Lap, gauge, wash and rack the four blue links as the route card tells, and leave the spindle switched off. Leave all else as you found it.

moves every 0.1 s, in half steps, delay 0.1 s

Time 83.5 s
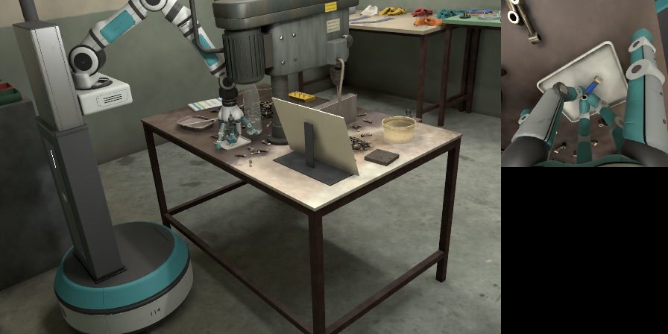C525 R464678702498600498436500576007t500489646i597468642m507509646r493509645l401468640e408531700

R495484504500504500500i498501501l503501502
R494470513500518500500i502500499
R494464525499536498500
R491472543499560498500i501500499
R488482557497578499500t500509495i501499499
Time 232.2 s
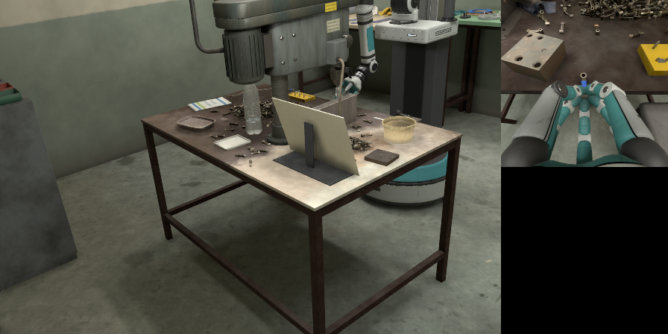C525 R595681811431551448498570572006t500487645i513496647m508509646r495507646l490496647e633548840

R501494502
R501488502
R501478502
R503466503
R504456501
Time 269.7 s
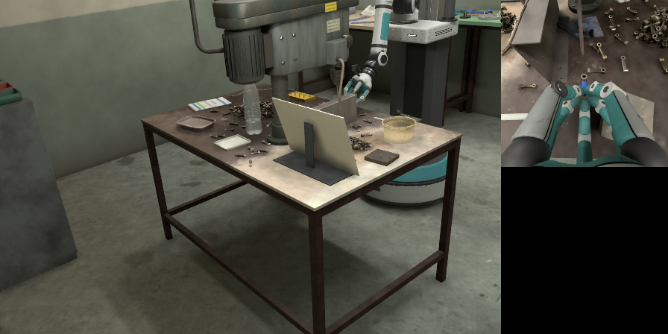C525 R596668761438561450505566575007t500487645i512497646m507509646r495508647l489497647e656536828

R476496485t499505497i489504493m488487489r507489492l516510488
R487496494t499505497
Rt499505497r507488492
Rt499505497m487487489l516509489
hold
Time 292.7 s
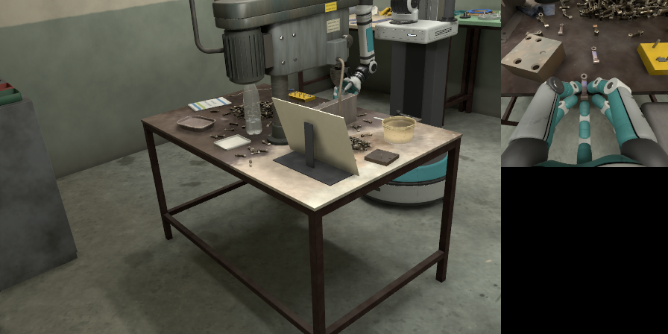C525 R594682811431550447499572570025t500480647i519494646m512517647r488517647l481494647e632548841

hold
R504494505
R510490509
R515484514
R518480515
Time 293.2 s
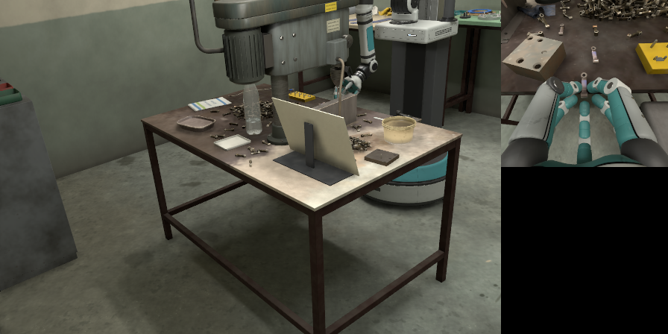C525 R595680812431550447499572570025t500480647i519494646m512517647r488517647l481494647e633548841

R517482513
R510488511r500499500
R498492518
R483490531
R467486551
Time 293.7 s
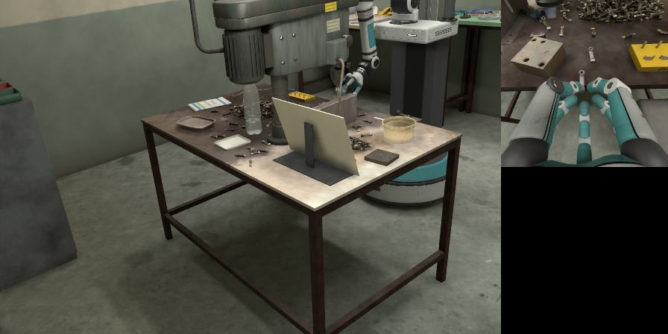C525 R597677816431550448499571570025t500480647i519494646m512517647r488516647l481494647e633544842

R454482570
R445482582502500499500
R443480587
R444478589
R444482589501500502500
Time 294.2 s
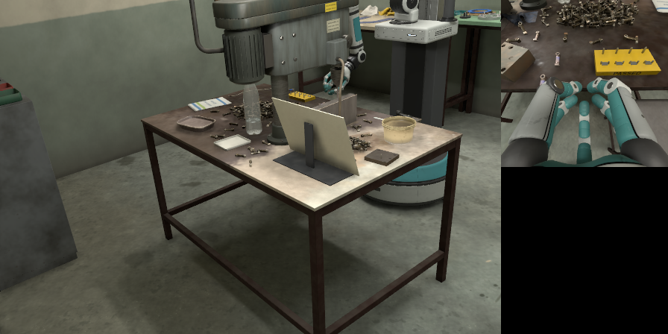C525 R583672837432551448499571571025t500480647i519494646m512517647r488516647l481494647e622539865

R441488588
R439494586
R438502584502500499500
R437510583
R437514583
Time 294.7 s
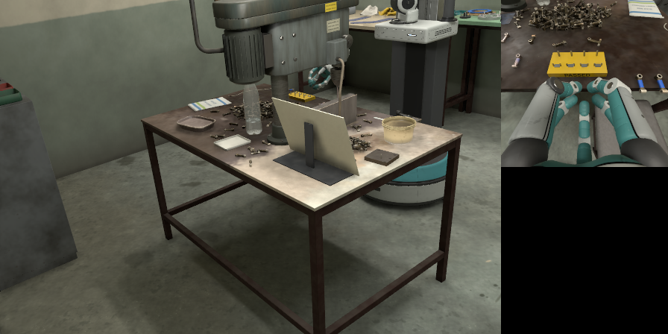C525 R566671860431551448498570571025t500480647i519494646m512517647r488516647l481494647e617537891

R438516584
R440514579503502501500
R446512571
R461506553
R476504534
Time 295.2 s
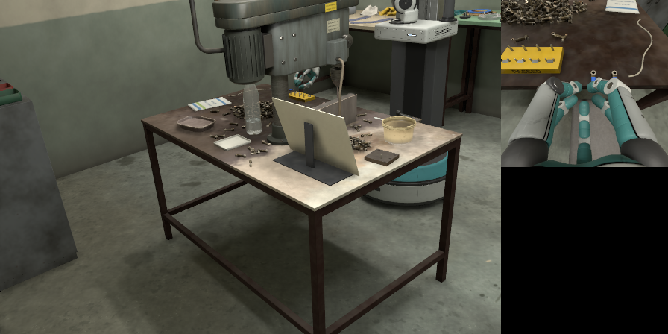C525 R550675882431551449499569572025t500480647i519494646m512517647r488516647l481494647e615543909

R489500517
hold
hold
hold
hold
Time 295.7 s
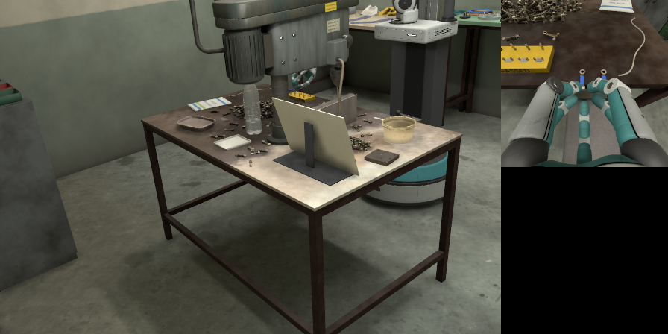C525 R547676885431551449499569572025t500480647i519494646m512517647r488516647l481494647e615545912

hold
R503498497
hold
R504498499
hold
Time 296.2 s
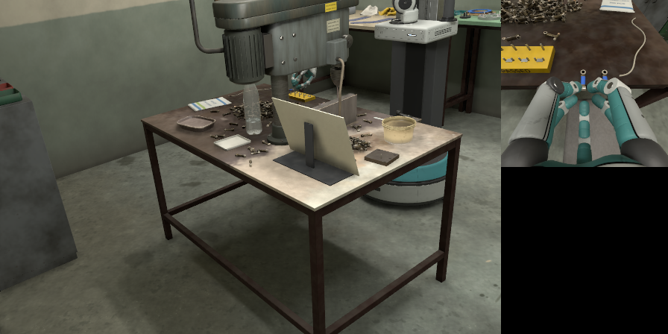C525 R547676884431551449499569572025t500480647i519494646m512517647r488516647l481494647e615545911

hold
hold
hold
hold
hold
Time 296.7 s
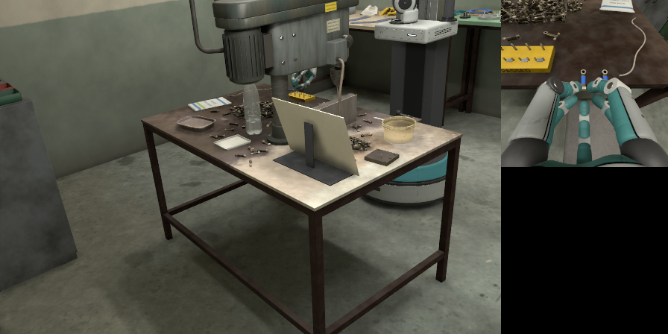C525 R548676884431551449499569572025t500480647i519494646m512517647r488516647l481494647e615545911

hold
hold
hold
hold
hold
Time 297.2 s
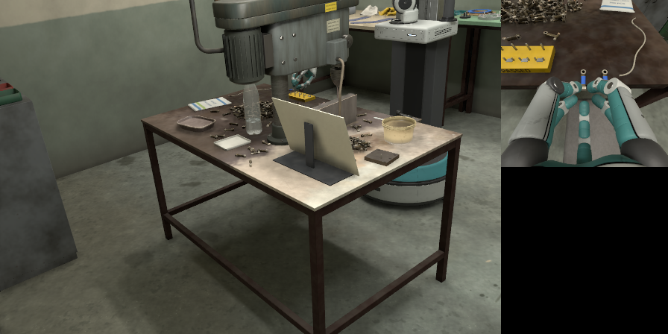C525 R548676884431551449499569572025t500480647i519494646m512517647r488516647l481494647e615545911

hold
hold
R496504495
R492512488
R486520484
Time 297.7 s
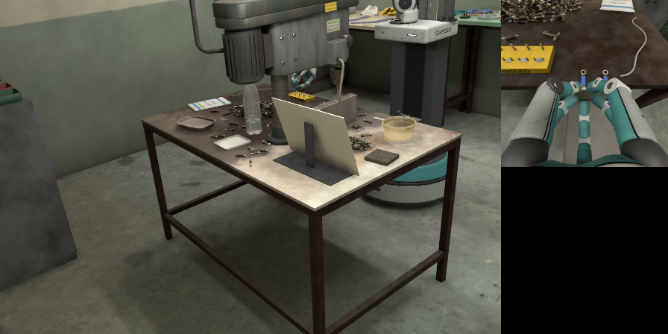C525 R547677883431551449499569572025t500480647i519494646m512517647r488516647l481494647e615545911

R482520485
R485514486
R490508491
R496502495
hold
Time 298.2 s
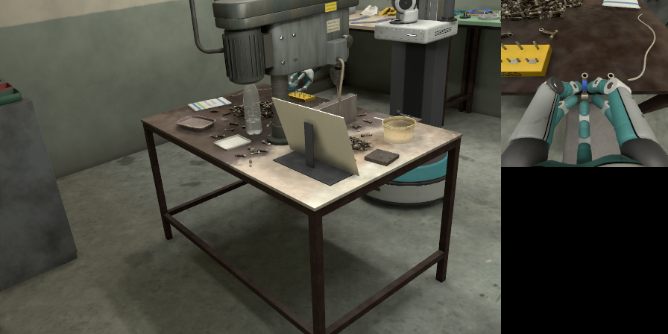C525 R543681880431551449499569572025t500480647i519494646m512517647r488516647l481494647e612551908

hold
hold
hold
hold
Rt500502500i498500500m498497500r502497500l502501500
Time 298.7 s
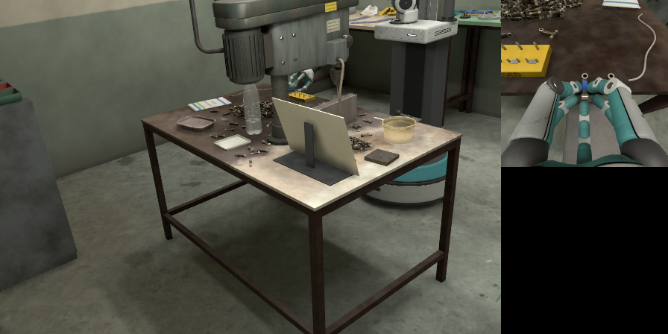C525 R543681880431551449499569572025t500480647i519494646m512517647r488516647l481494647e612551908

Rt500505500i495501500m497495500r504495500l505501500
Rt500505500m496495499
Rt500505500i495502500m496495499r504495499l505501500
Rt500505500i495502500m496495500r504495500l505502500
Rt500503500i499500500m497496500r504495500l505502500
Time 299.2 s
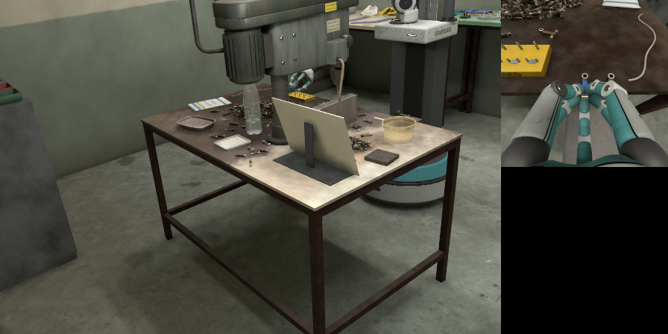C525 R543681880431551449499569572012t500485647i515495647m508512647r492510647l485495647e612551908

Rt500500499i500500499m500500499r504495499l506502499
R500500500r502498499l507502499
Rt500507497i491503496m494493496r505493495l507502496
Rt500512494i484505491m489486491r509487490l512504491
Rt500516492i478507487m485481486r512481485l519506486
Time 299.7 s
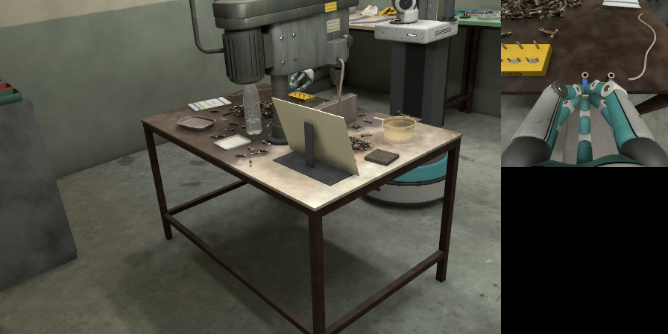C525 R543681880431551449499569572008t500486647i514495647m508511647r495508647l489496647e612551908

Rr513482485
hold
Rl518507488
hold
hold
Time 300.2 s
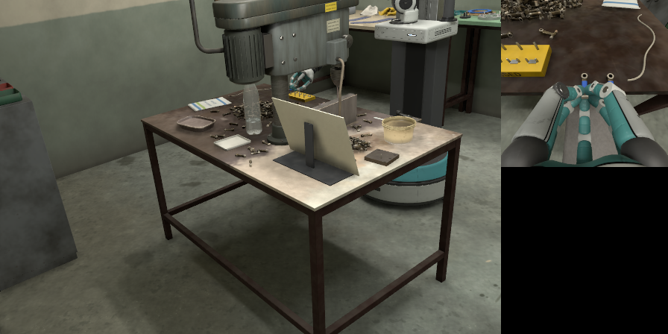C525 R543681880431551449499569572006t500488647i513496646m507509647r495508647l490496646e612551908

hold
hold
hold
hold
hold
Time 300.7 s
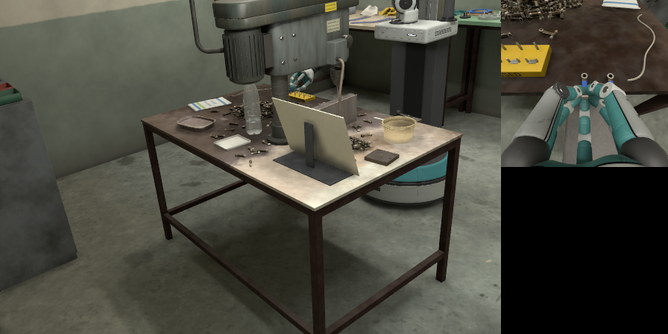C525 R543681880431551449499569572006t500488647i513496646m508509647r495508647l490496646e612551908

R502494499i481507488m486484487r514483485l518508488
R502484499
R503470501
R504460501
R508456497
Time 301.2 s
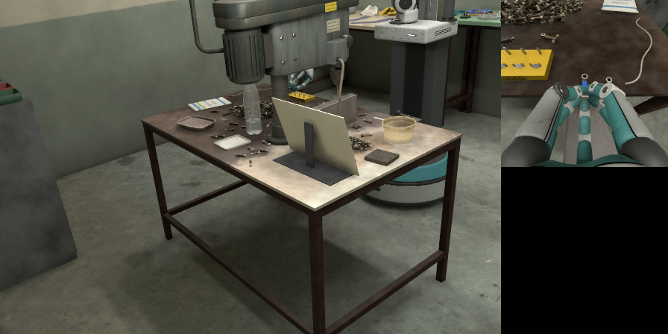C525 R543677880431551449499569572006t500488646i512496646m507510647r495508647l490496646e613548908

R513454489
R525460468502498499500
R539466447m485484487r515483485l517509488
R551472428502500499500
R556476416504500499500
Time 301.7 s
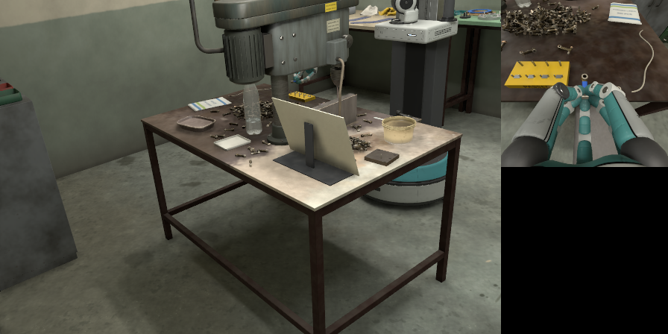C525 R550667871431552450499569573007t500488646i512496646m508510647r495508647l490497646e618537903

R556486409503498497500
R553494408503498497500
R548502405504498499500
R545506402504498499500
R543504403503498497500
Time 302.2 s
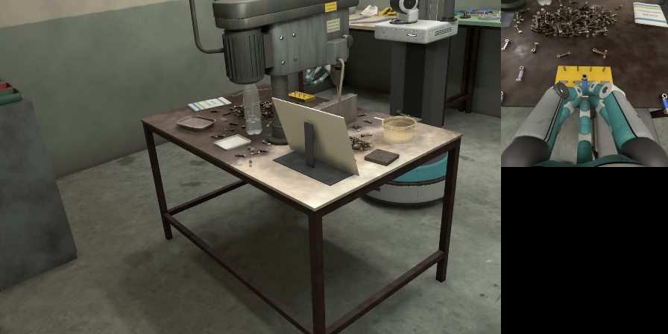C525 R564665846433556451499566575007t500488646i512496646m507510647r495508647l490497646e623530883

R544498405503498497500
R546492404i482507489m484484486r515483484
R547490404
R547490404502500499500
R546490404
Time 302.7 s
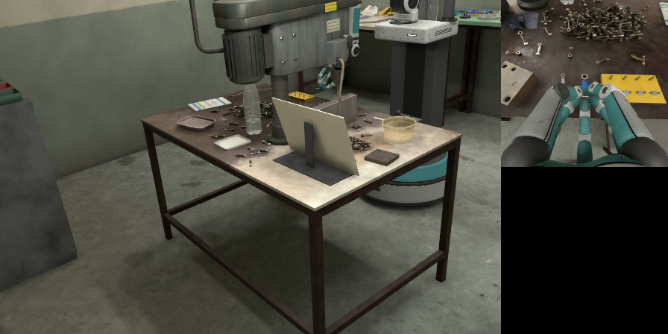C525 R576665819434558452500564577007t500488646i512496647m507510647r495508647l489497646e632528861

R546490404502498499500
R546490404501498497500
R544488405t500512493r516482484l517509488
R544490405502500499500
R546494406
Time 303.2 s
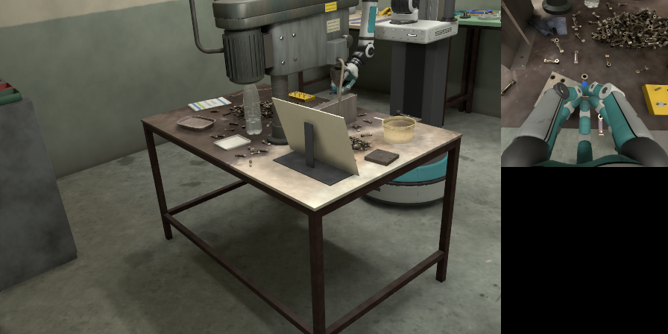C525 R589662792435560453500562578007t500488646i512497647m507510647r495508647l489497646e646527844

R545498409501498497500
R539510415501498496500
R531524424501498496500
R513526439501498497500
R493518449
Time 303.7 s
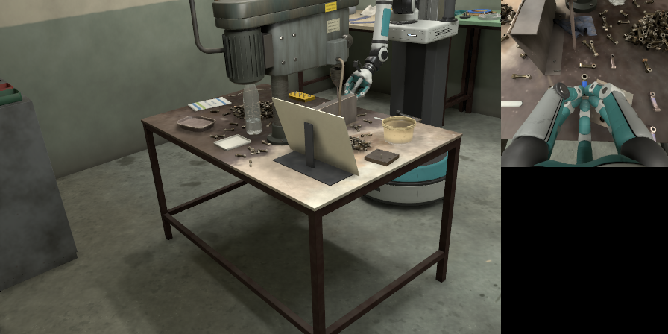C525 R599665769437562453501561579007t500488646i512497647m507510647r495508647l489497646e657531831

R476508460
R466500469
R473496482i483507489m483483485r517482483l516510488
R483496489
R492498496
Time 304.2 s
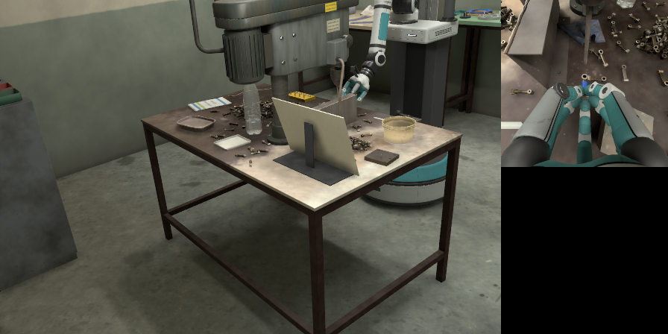C525 R593668758438562453501561579007t500488646i512497647m507510647r495508647l489497646e656538828

hold
hold
hold
hold
hold
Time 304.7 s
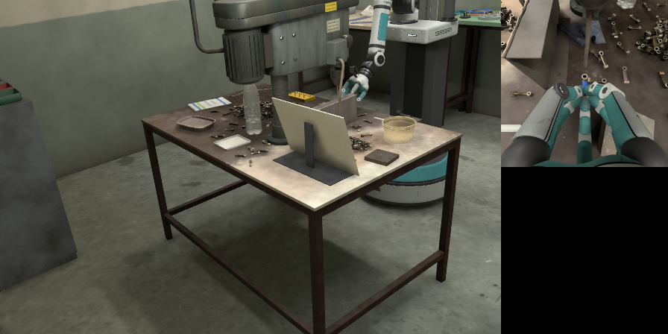C525 R592668758438562453501561579007t500488646i512497647m507510647r495509647l489497646e655538828

R499498504t500511494
R498498505
hold
hold
hold
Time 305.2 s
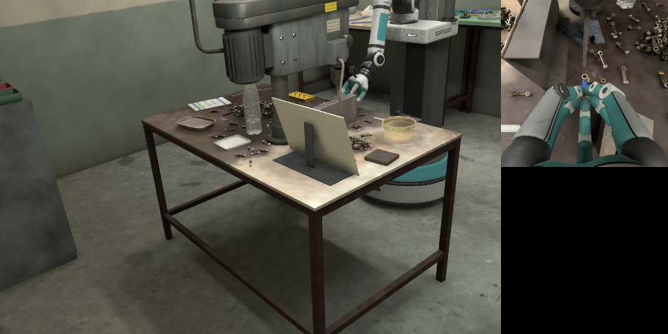C525 R592668758438562453501561579007t500488647i512497647m507510647r495508647l489497646e655538828

hold
hold
hold
hold
hold
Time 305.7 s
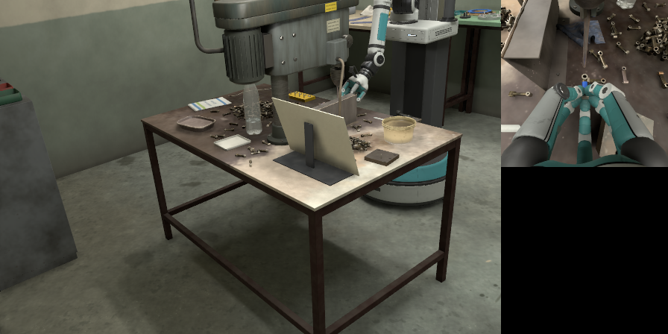C525 R592668758438562453501561579007t500488647i512497647m507510647r495508647l489497646e655538828

hold
hold
hold
Rt500510494i484507489m482484484r518482482l515510489
hold
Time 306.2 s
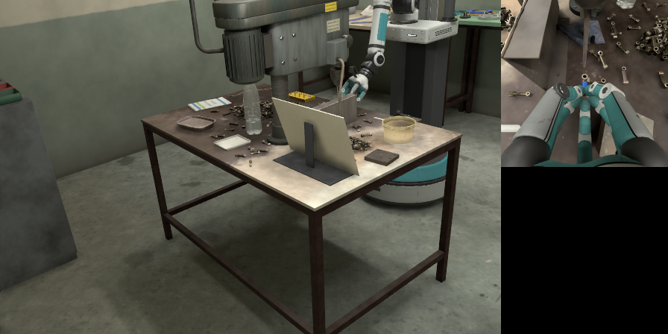C525 R592668758438562453501561579007t500488647i512497647m507510647r495508647l489497646e655538828

hold
hold
hold
hold
hold
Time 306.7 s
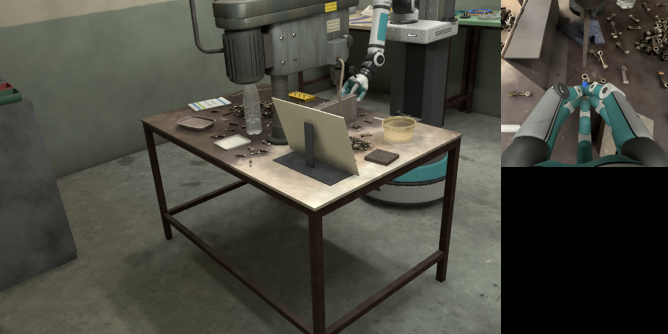C525 R592668758438562453501561579007t500488646i512497647m507511647r495508647l489497646e655538828

hold
hold
hold
hold
R497498499499500503500
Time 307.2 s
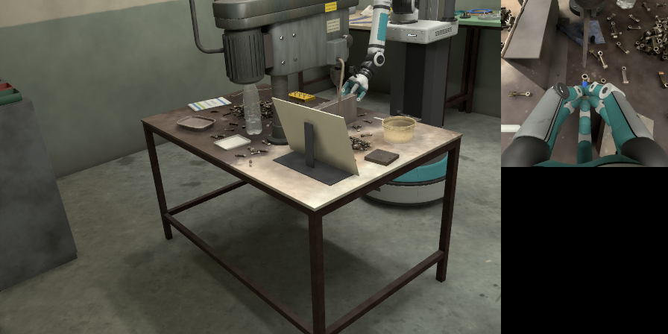C525 R592668758438562453501561579007t500488646i512497647m507511647r495508647l489497646e655538828

R492498494498500507500
R490496491496502508500
R490492491496502508500
R494488496
R498484501
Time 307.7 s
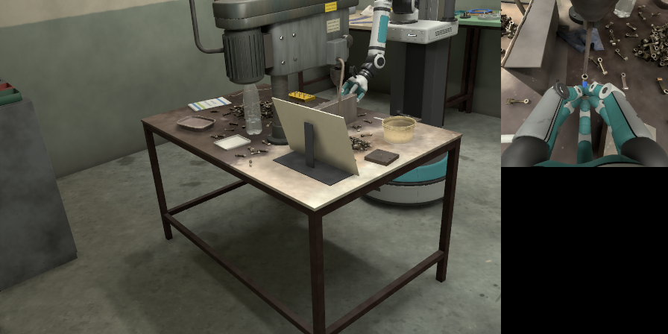C525 R590667756434558452498562578007t500488646i512497647m507511647r495508647l489497646e655540827

R501482502
R501482502
R501484502t500509495i485507490r519482482l515511489
R501488502
hold
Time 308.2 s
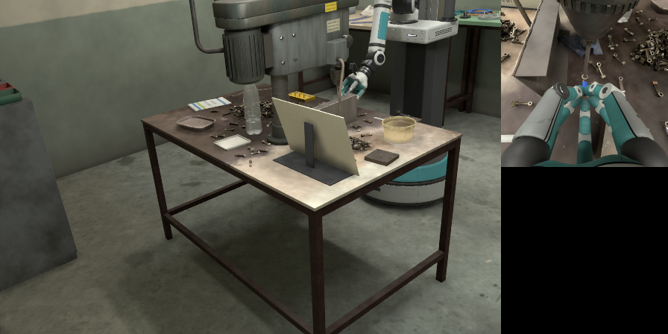C525 R590663755434558452498562578007t500488646i512497647m507511647r495509647l489497646e656538828

hold
hold
hold
hold
hold
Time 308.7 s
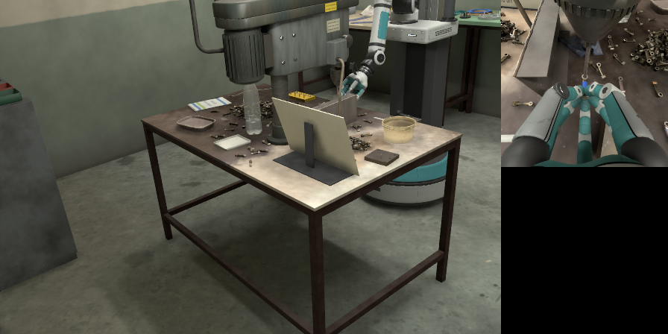C525 R590663755434558452498562578007t500488646i512497647m507511647r495509647l489498647e656537828

hold
hold
R501490502
R501482504
R501472504
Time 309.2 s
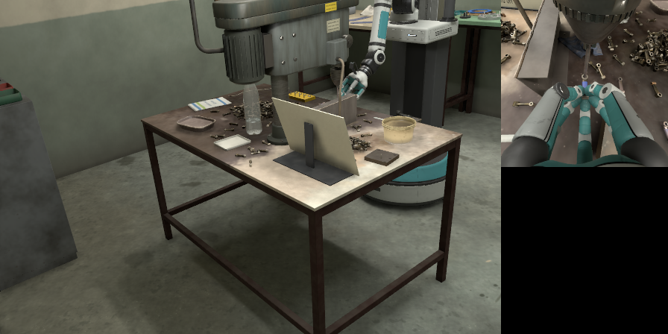C525 R590662755434558452498562578007t500488646i512497647m507511647r495509647l489498647e656537828

R501468504
R501474504
R501484504
R501504504
R501520504
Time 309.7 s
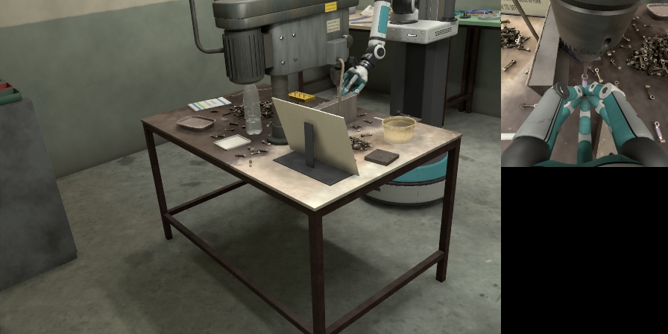C525 R590657756434558452498562578007t500488647i512497647m507511647r495509647l489497647e657532831

R501526504
R503522503
R503504503
R501486504
R502472506
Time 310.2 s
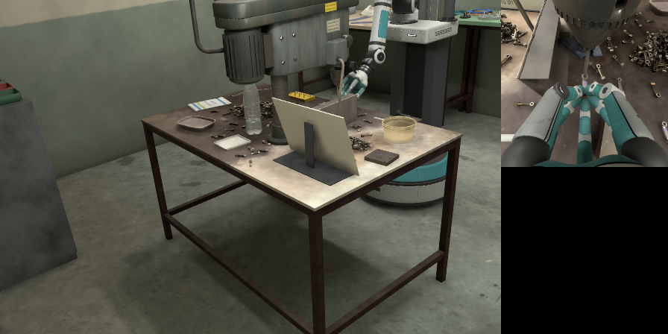C525 R590661755434558452498562578007t500488647i512497647m507510647r495508647l489497647e656536829

R501468504i486507490m481483483r519482481
hold
R501496504
R501514504
R501524504
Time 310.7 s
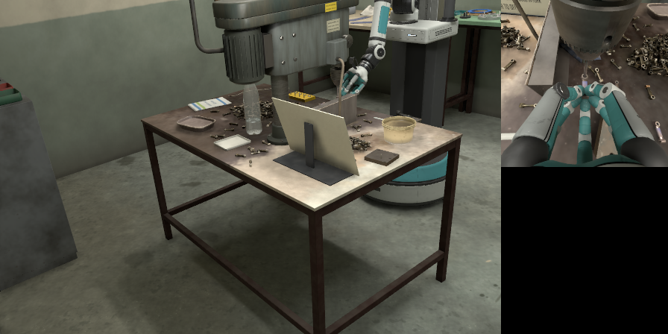C525 R590657756434558452498562578007t500488647i512497646m507510647r495508647l489497647e657533830

R501524504
R501514504
R501496504
R501478504
R501468504
